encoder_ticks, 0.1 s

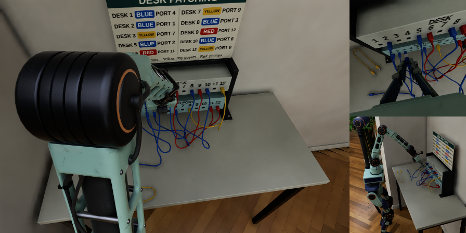R joints -8 17 -17 118 45 21 -58, 577 -14 210, 50 11 -86, 21 -98 0, 13. Torso joints 402. Base. Camera 23 -75 820, 64 -1 -77, 1 -100 2
1954,2245,1858,3392,2558,2287,1392,13,402,0,0,2048

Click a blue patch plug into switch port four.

2031,2316,1953,3390,2665,2197,1311,0,403,0,0,2048
